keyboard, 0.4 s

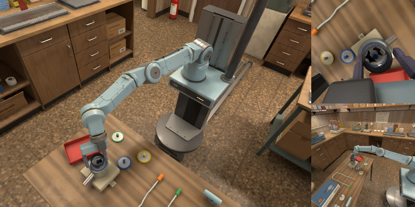R -144 782 410, 22 86 -45, -89 -1 -45, 64. Base. Camera 1706, 7 72 69, 100 -9 0

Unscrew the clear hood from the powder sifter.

> d6 s4 e12
